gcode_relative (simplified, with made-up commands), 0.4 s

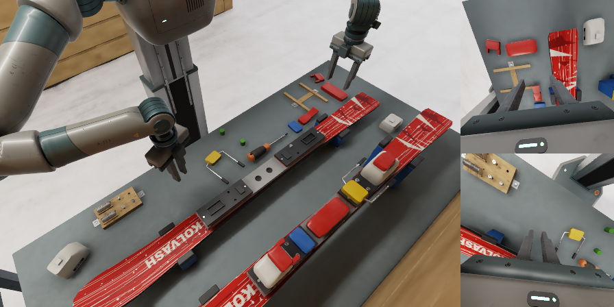R 388 -249 113, 1 1 -100, -36 93 0, 21. L 448 434 146, 0 0 -100, 100 0 0, 68. Base. Camera 833 -361 801, -48 33 -81, 62 78 -4

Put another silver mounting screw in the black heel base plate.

T1 G91 G1 X-40.4 Y-99.1 Z-18.6 A0.1 B-0.2 C22.6 S21.4
T2 G91 G1 X0.0 Y-0.3 Z0.1
